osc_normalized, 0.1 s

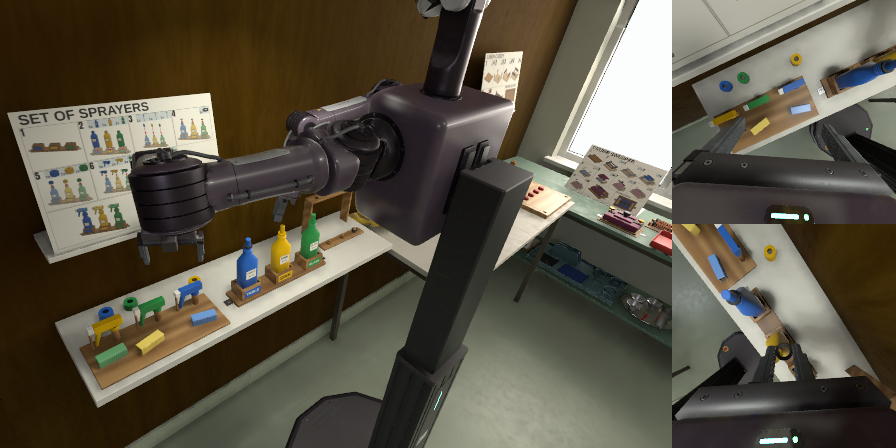R 456 57 1038, 11 18 -98, 86 -51 0, 24. L 423 397 1050, 23 -13 -97, -50 -87 0, 110. Base. Camera -351 731 1691, 55 -65 -53, -70 -70 13

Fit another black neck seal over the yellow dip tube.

[-0.018, 0.018, -0.026, 0.000, 0.000, 0.000, 0.67, -0.001, 0.002, 0.000, 0.000, 0.000, 0.000, -1.00, 0.000, 0.000, 0.000]
